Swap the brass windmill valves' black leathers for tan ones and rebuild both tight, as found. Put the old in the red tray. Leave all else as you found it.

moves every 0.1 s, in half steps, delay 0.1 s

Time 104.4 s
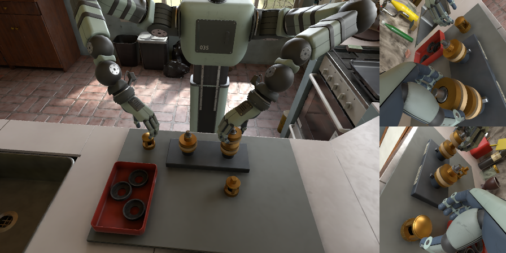C543 R467624383500600500586500449052t512507605i518572605m503572605r489572602e418540449 L533619370500600500594500535051t512491605i518428606m503427605r489433602e613548414

L501516503t500486499i499508500m501505500
Lt500495500i500503500m500502500
L501500503t500501500i500499500m499500500r500499500
Lm499499500
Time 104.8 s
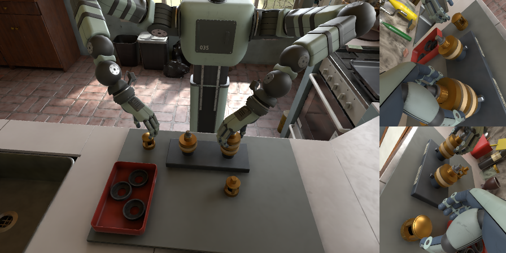C543 R467624383500600500586500449052t512507605i518572605m503572605r489572602e418540449 L533623370500600500594500535053t512493605i518427605m503427606r489433602e612550413

L502496501i500499500m500499500r500498500
L501484503t500501500i500499500m500499500r500498500
L501468503t500503500i500497500m500497500r500496500
L502452501t500508500i500494500m500494500r500492500
L502446494501498498500t500506500m500495500r500490500
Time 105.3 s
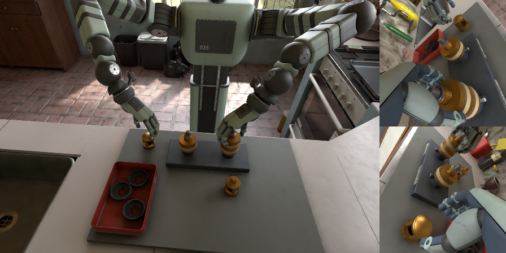C543 R467624383500600500586500449052t512507605i518572605m503572605r489572602e418540449 L532619370499600500594501535056t512494605i518425605m503425606r489431602e612548414

L502468475i499498500m500498500
L504500450500500500500t500499500i499502500m500502500r500503500e475512481
L505528426t500496500i500505500m500504500r500505500e463530469
L505540411m500505500r500505500e450536464
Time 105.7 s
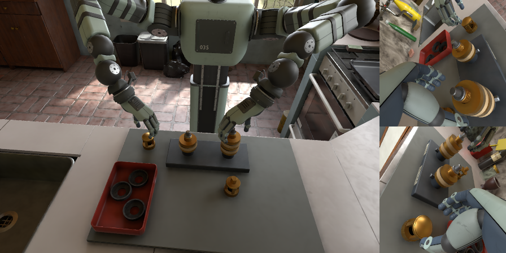C543 R467624383500600500586500449052t512507605i518572605m503572605r489572602e418540449 L533613365500600500594500535066t512500605i518421605m503421606r489422602e610546413

L504544406t500496500i500504500m500505500r500502500e440540462
L504540413t500496500i500504500m500504500
L503530436i500502500m500501500
L504518460t501491500i500505500m500502499
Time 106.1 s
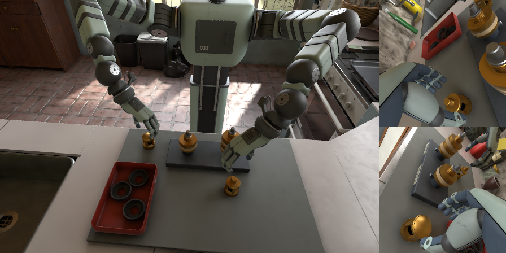C543 R467624383500600500586500449052t512507605i518572605m503572605r489572602e418540449 L533622345500600500594500535055t512495605i518427605m503427606r489427602e599553406

L503506482t500499500i500501500m500501500
Lt500496500i500503500m500502500
Lt500503500i500499500m501500500
hold
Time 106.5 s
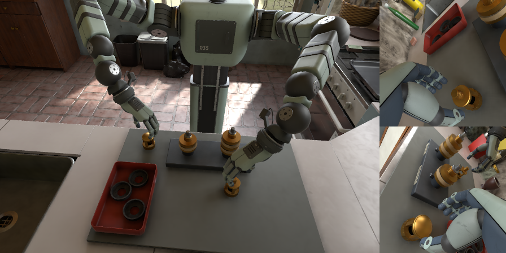C543 R467624383500600500586500449052t512507605i518572605m503572605r489572602e418540449 L534625340500600500594500535048t513490605i518430605m503429605r489427602e594556404

R501500503 L501500503m500499500
R501508503 L497508503
R501520503 L492520503
R501536503 L492538503
R501550503 L495552502
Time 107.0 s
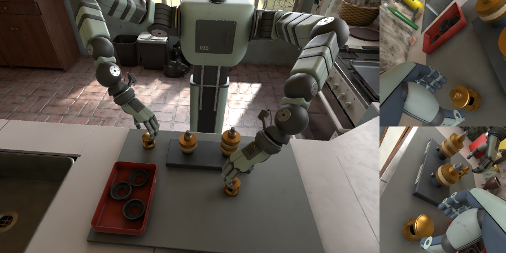C543 R467626383500600500586500449052t512507605i518572605m503572605r489572602e418541449 L533627340500600500594500535051t513493605i518429605m503428605r489427602e594557404

R501556503 L499558502
R501552503t500501500i500498500m500498500r500498500 L501554503t500499500i500501500m500502500r500502500
R501540503t500504500i500494500m500495500r500495500 L503544503t500496500i500505500m500505500r500505500
R501526503t500508500i500491500m500492500r500492500 L501528503t500492500i500508500m500509500r500508500
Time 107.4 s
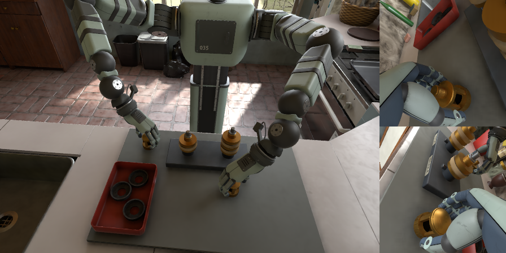C543 R467637383500600500586500449051t512507605i518571605m503572605r489572602e418546444 L532638340500600500594500535051t513493605i518429605m503428605r489428602e592564402

R500512504t500510500i500495500m500495500r500495500 L501512503t500490500i500505500m500505500r500505500
Rt500504500i500495500m500495500r500495500 Lt500496500i500499500m500505500r500505500
R501500503t500499500i499500500m500495500r500495500 Lt500496500i500498500m500499500r500505500
Rt501504499i499496500m500499500r500495500 L505500504t500498499i500503499m500502499r500505500
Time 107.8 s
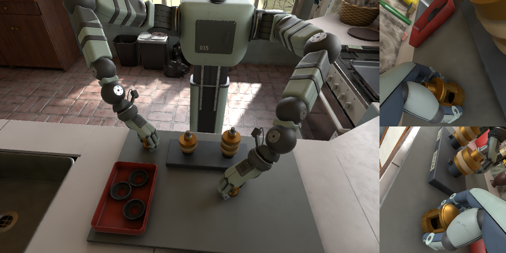C543 R467641383500600500586500449038t512515605i518565605m503565605r489565602e418548443 L532642340500600500594500535038t513485605i518433606m503435606r489435602e592566402

Rt501512498i500492499m500499500 Lt500491498i500508499m500504499
R503496503t501515497i500491498m500499499 L503498503r500502500
R511486500t501511498i500493499r500499500 L500486504t501491498
R521472496t501512498i500491499m500496499r500497500 L501468507t501491498i499507499
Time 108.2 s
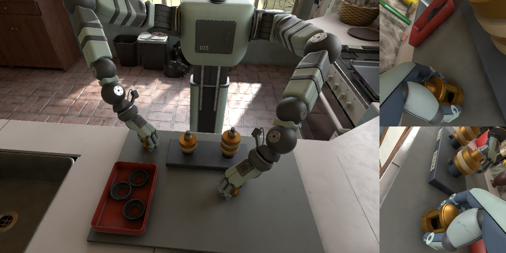C543 R467641383500600500586500449035t512516604i518564605m503563605r489560602e418548443 L532642340500600500594500535035t513483604i518434605m503435605r489440602e592566402

R541446489t501512498 L502442522t501489498
R556424484t501514497i499489498m500495499 L505422539t501488498i499508499m500504499e532456516
R566410482t501516497i499488498 L506412552t501486497i500509499m501505499
R568408483 L506408559t501485497
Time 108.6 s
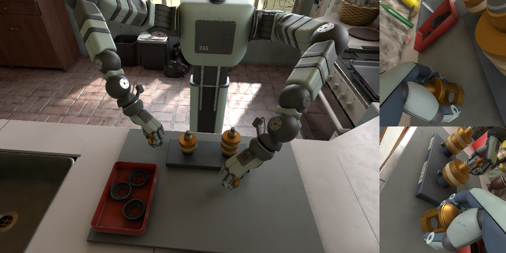C543 R474632381500600500586500449035t512516604i518564606m503563605r489558602e422543442 L532633343500600500594500535035t513482604i518435605m503435605r489440602e596559404

R569410481 L503408560t501484496i500511498m501507498r500501500
R567418480e540468486 L501412559r500502500
R567438480 L500420556
R565464479 L501430555
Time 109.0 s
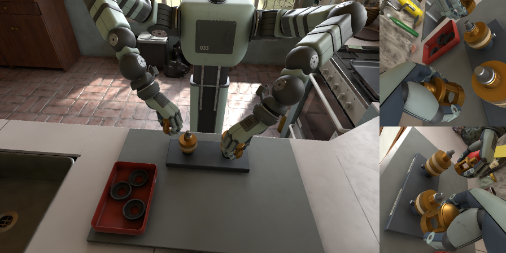C543 R488614377500600500586500449034t512516604i518564606m503563605r489557602e430534441 L533614355500600499594500535034t513482604i518435605m504436605r490441602e605548410

R554490486 L504454554
R539506490 L504476552
R519508497 L503498545e520504508
L501506535
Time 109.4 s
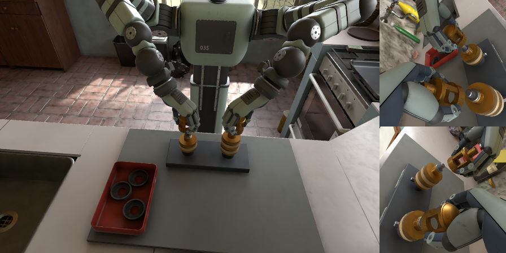C543 R499611373500600500586500449034t512516604i518564606m503563605r489557602e438532436 L533604366500600500594500535034t513482604i518435605m504436605r490442602e611541416

L498506521
L498500510
hold
L501498503
